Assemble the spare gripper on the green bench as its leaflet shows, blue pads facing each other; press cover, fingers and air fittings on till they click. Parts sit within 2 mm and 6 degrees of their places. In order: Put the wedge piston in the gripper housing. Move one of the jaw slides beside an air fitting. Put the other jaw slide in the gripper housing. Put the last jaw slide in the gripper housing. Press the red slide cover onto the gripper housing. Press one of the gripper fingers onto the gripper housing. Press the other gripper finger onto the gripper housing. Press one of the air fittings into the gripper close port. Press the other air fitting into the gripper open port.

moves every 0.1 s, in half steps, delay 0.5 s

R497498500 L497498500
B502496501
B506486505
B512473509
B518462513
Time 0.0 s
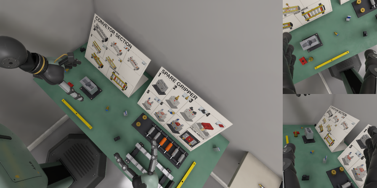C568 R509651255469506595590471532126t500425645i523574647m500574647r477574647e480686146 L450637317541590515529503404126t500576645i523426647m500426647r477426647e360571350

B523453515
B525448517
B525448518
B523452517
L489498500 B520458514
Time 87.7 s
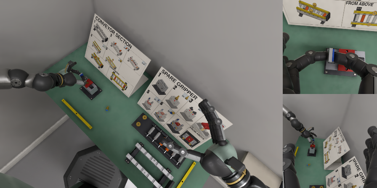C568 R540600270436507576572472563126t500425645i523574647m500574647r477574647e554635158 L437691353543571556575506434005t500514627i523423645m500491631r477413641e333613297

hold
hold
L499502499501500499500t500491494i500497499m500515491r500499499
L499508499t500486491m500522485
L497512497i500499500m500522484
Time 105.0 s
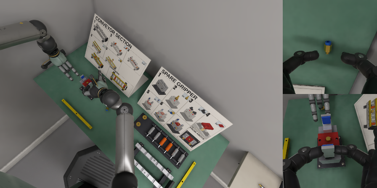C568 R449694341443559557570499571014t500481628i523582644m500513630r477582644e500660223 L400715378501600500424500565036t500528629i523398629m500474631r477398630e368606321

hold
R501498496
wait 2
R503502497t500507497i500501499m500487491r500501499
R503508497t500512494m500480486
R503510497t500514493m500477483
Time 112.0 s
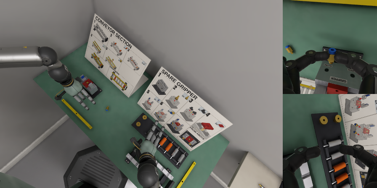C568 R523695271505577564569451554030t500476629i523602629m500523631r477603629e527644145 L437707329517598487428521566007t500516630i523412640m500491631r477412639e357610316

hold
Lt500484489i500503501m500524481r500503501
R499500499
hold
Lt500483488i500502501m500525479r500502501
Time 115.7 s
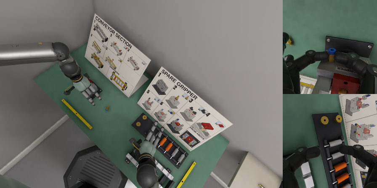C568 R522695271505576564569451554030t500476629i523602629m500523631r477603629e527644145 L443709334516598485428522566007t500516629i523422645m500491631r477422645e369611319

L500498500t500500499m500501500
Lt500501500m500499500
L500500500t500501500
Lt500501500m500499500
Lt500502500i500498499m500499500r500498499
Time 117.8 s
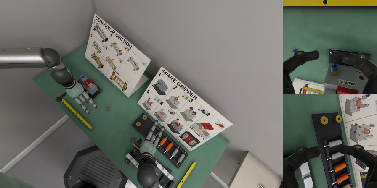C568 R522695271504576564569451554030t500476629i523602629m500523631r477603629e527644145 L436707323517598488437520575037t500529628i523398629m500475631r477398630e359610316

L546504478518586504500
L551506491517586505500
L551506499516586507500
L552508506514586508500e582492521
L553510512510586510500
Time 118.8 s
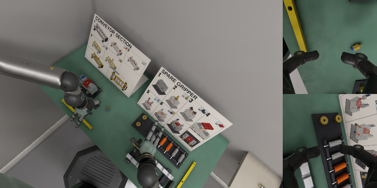C568 R522695271505576564569451554030t500475629i523602629m500523631r477603629e527644145 L454708307509600503581491558036t500528629i523397629m500474631r477398629e378611322

L526518514497534506500
L513514507499516501500
L503506503
hold
hold
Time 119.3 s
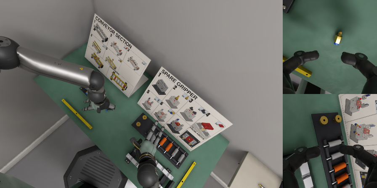C568 R523695271504576564569451554030t500475629i523602629m500523631r477603629e527644145 L469713314498600501598503482036t500528629i523397629m500474631r477398629e406607323

hold
hold
hold
L496500499
hold
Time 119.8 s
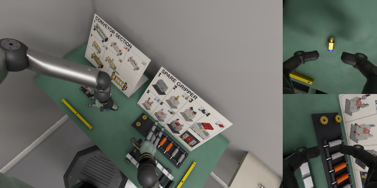C568 R522695271504576564569451554030t500476629i523602629m500523631r477603629e527644145 L471715315497600501597503474036t500528629i523397629m500474631r477398629e409608322

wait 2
L497512497t500497500m500503500
L496526493500502503500t500495500m500505500
L496532493t500495500
L499528496t500496500m500505500
L500518497t500497500m500505500
L497512497m500505500
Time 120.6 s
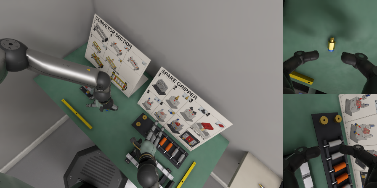C568 R522695271504576564569451554030t500476629i523602629m500523631r477603629e527644145 L471715315497600501597503475036t500528629i523397629m500474631r477398629e409608322

Lt500497500m500505500
L497500500t500497500m500505500
Lt500496500m500505500
Lt500496500m500505500
Lt500496500m500505500
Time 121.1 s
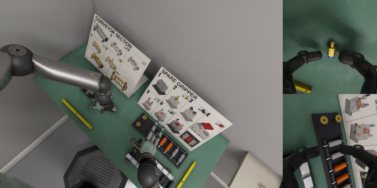C568 R523695271504576564569451554030t500475629i523602629m500523631r477603629e527644145 L470722314496600501596505474025t500523629i523397629m500481631r477398629e411612320

Lt500495500m500505500
Lt500498499m500502500
Lt500497498i500502502m500505497r500502501
L499498499t500498497i500504503r500503503
L499496499t500496498i500505504m500507497r500504503
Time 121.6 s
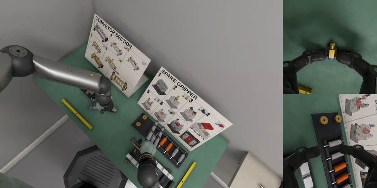C568 R522695271504576564569451554030t500476629i523602629m500523631r477603629e527644145 L470723314496600501596504474013t500519629i523397629m500488631r477398629e411612319

L499488499m500506497r500504503
L496480499501500499500i500503502m500506497
L490462502503492494500t500495498i500503502m500508496r500503502
L480444503505484489500i500503502m500509495r500502502
L458430512508474483500
L435424518507470479500t500494497i500501502m500510494r500502502
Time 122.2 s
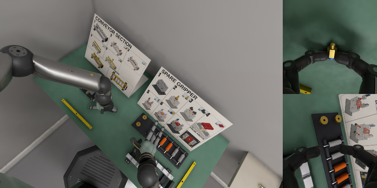C568 R522695271504576564569451554030t500475629i523602629m500523631r477603629e527644145 L470722314496600501596504474008t500517629i523401632m500491631r477401632e411612320

L420432525501482479500t500493497i500501502m500511494r500503502
L409446531497498483500i500503503m500512493r500503502
L404462536494518489500t500492496i500501501m500513492r500503502
L403472540494538492500i500499499m500514491e385456478
L407484544491556494500
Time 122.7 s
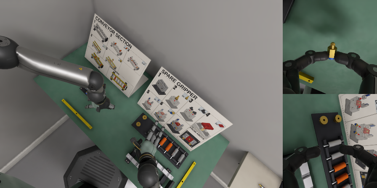C568 R523695271504576564569451554030t500476629i523602629m500523631r477603629e527644145 L466711315503600505599497486008t500516629i523405634m500491631r477404635e398606324

L416490547490564496500t500491495m500515490r500502501
L434500548490562499500
L454508547492554500500t500490494i500499499m500516489r500502501
L481510537494536500500
L499508524497518500500t500489494m500518488r500502501
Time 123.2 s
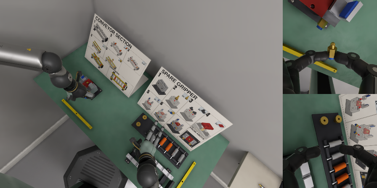C568 R522695271504576564569451554030t500476629i523602629m500523631r477603629e527644145 L439697326518598501595483474008t500516629i523405636m500491631r477408637e357593321

L504502510500506500500
Lt500488493i500497498m500519486r500503502
hold
Lt500487492i500498498m500520485r500502502
L500502500
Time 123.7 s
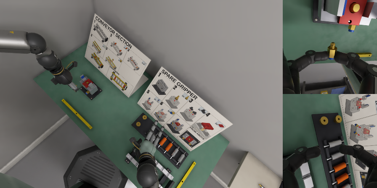C568 R522695271505577564569451554030t500476629i523602629m500523631r477603629e527644145 L426698338517598485573478436008t500516629i523409638m500491631r477410639e356591321

L501510501t500486492m500522484r500502501
L504522501t500486491i500504503m500522483
L506536503501502501500t500485491i500507504m500523482
L509542506i500506504r500502501
L507534504t500484490i500503502m500524481r500502501
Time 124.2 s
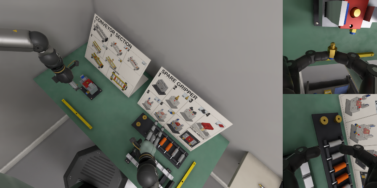C568 R522695271505576564569451554030t500475629i523602629m500523631r477603629e527644145 L426698339516598485572478435007t500516629i523408638m500491631r477413641e357591321

L504520501i500503502m500525480r500503501
L503508503
L503502503t500483489i500502501m500526479r500502501
L504498504
L506498506t500482488i500501500m500527477r500502501
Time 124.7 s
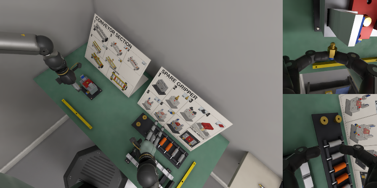C568 R522695271505576564569451554030t500476629i523602629m500523631r477603629e527644145 L428706340516598485572478434007t500516629i523413641m500491631r477415642e361595322

L506498506i500502501
L506498503i500503501m500528476r500503501
L506496503i500504502r500502501
L504496504
Li500504502r500501501
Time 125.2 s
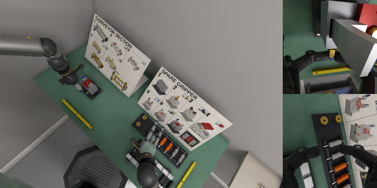C568 R522695271505576564569451554030t500475629i523602629m500523631r477603629e527644145 L429709342516598485572479434007t500516630i523416642m500491631r477419643e364596323

hold
hold
L507498507
L510498510
L513496513
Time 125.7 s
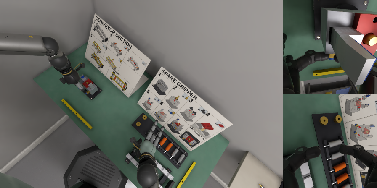C568 R522695271505576564569451554030t500476629i523602629m500523631r477603629e527644145 L430709343515598485572479434007t500516630i523420644m500491631r477421644e365597323

L516496515
L519496518
L519496521
L516496515t500482487m500527478
hold
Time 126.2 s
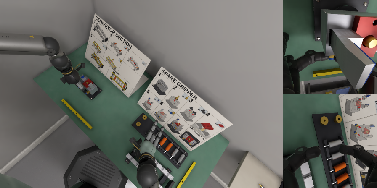C568 R522695271505576564569451554030t500476629i523602629m500523631r477603629e527644145 L431709343515598485572479434007t500516630i523422645m500491631r477422645e366597323

L510496510
L504496504
L501496499
L497496494
hold
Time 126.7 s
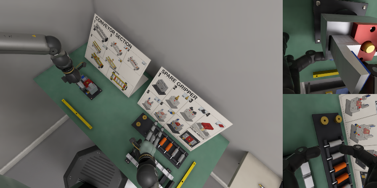C568 R522695271505576564568451554030t500475629i523602629m500523631r477603629e527644145 L432709344515598485572479434007t500516629i523422645m500491631r477422645e368597324

hold
hold
hold
L501498499t500490494m500516490
L503500503t500501500m500501500
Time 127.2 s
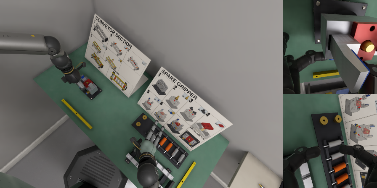C568 R522695272505577564569451554030t500475629i523602629m500523631r477603629e527644145 L432709344516598485572479434007t500516630i523422645m500491631r477422645e366597324

Lm500499500
Lt500501500
Lt500501500m500499500
Lt500502500m500499500
Lt500505500i500498499m500494500r500498499
Lt500509500i500487493m500488499r500487493
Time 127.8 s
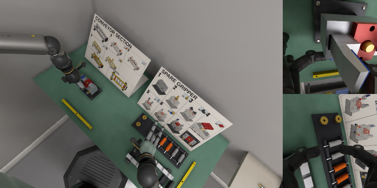C568 R522695271505576564569451554030t500475629i523602629m500523631r477603629e527644145 L432709344516598485572479434007t500516630i523422645m500491631r477422645e367597324

Lt500509500i500486492m500490499r500486492
Lt500505499i500486492m500495499r500486492
Lt500500499i500487491m500499500r500487491
L497498494t500500499i500489491m500498500r500489492
L488498486t500499500i500493494r500492493
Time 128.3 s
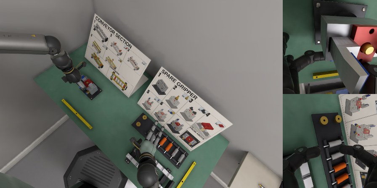C568 R522695271504576564569451554030t500476629i523602629m500523631r477603629e527644145 L432709345516598485572479434015t500519629i523422645m500487631r477421645e367597324

L478488476i500495496
L468470464t500499501
L458450451r500496496
L444436437r500496496
L439442430i500499499r500496496e422466466
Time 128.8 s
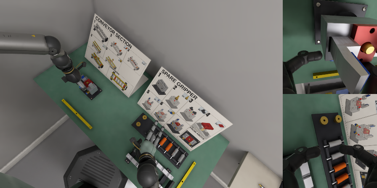C568 R522695271505576564569451554030t500475629i523602629m500523631r477603629e527644145 L431709344516598485572479434028t500525628i523401633m500479630r477400632e366597323

L439470427r500496496e430476463
L447492437r500496496
L464502460r500496496
L481504476
hold
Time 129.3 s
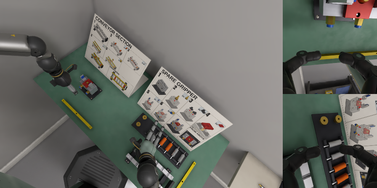C568 R522695271504576564569451554030t500476629i523602629m500523631r477603629e527644145 L421699334516598486572479434029t500524629i523398630m500478630r477401632e351591319

L500500497
Lr500496496
hold
hold
hold
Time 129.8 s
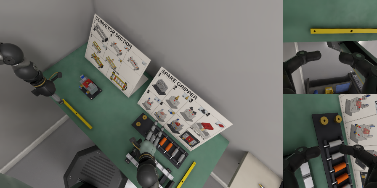C568 R522695271505576564569451554030t500476629i523602629m500523631r477603629e527644145 L410696320516598486572479434029t500524629i523399630m500478630r477402633e338588311

L500498497r500494494
L501498496
Lr500496496
Lr500496496
hold
Lr500496496
hold
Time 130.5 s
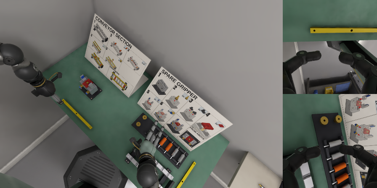C568 R522695271505576564569451554030t500476629i523602629m500523631r477603629e527644145 L409696320516598486572479434029t500524629i523399630m500478630r477402633e338588311

hold
hold
Lr500496496
hold
hold
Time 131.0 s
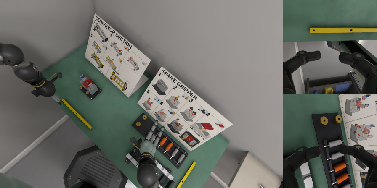C568 R522695271505576564569451554030t500475629i523602629m500523631r477603629e527644145 L410696320516598486572479434029t500524629i523399630m500478630r477402633e338588311

hold
Lr500496496
hold
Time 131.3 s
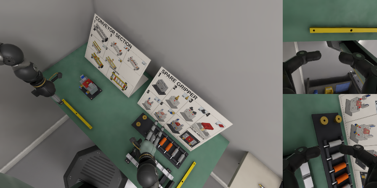C568 R522695271505576564569451554030t500476629i523602629m500523631r477603629e527644145 L410696320516598486572479434029t500524629i523399630m500478630r477402633e338588311

hold
hold
Lr500496496
hold
hold
hold
hold
Lr500496496
hold
hold
hold
Lr500496497
hold
hold
Lr500496496
Lr500496497
done
